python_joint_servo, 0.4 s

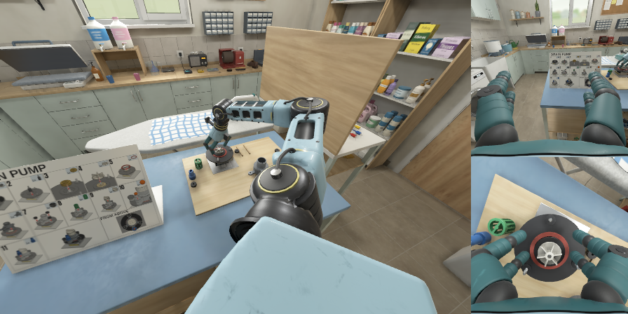R joints 64 97 -76 91 -90 62 -79, 423 -587 941, 28 -8 -96, -27 -96 0, 64, tips 19 -40 124, 19 40 124, -19 40 124, -19 -40 124. L joints -7 28 63 131 109 -84 56, 370 361 1201, 78 -63 -7, -63 -77 -6, 112, tips 19 66 131, 19 -66 131, -19 -66 131, -19 66 131. Torso joints 715. Base. Head -65 42. Camera 87 -77 1421, 31 -67 -67, -91 -42 0
right.servo_j([1.124, 1.698, -1.327, 1.596, -1.575, 1.079, -1.377])
right.gripper.move(0.064)
right.move_thumb(0.019, -0.040, 0.124)
right.move_index(0.019, 0.040, 0.124)
right.move_middle(-0.019, 0.040, 0.124)
right.move_ring(-0.019, -0.040, 0.124)
left.servo_j([-0.122, 0.484, 1.106, 2.283, 1.905, -1.469, 0.969])
left.gripper.move(0.112)
left.move_thumb(0.019, 0.066, 0.131)
left.move_index(0.019, -0.066, 0.131)
left.move_middle(-0.019, -0.066, 0.131)
left.move_ring(-0.019, 0.066, 0.131)
torso.move(0.715)
base.move(0.000, 0.000, 0.000)
head.move(-1.141, 0.736)

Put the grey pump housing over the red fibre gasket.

right.servo_j([1.154, 1.714, -1.262, 1.608, -1.568, 1.174, -1.383])
right.move_index(0.019, 0.040, 0.123)
right.move_middle(-0.019, 0.041, 0.124)
